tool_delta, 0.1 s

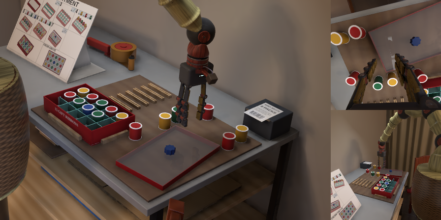R 133 812 1435, -1 100 1, -84 -1 -54, 53. Base. Camera 913, 3 49 87, 100 -7 0

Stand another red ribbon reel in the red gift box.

R536462501501501519500 B500500500
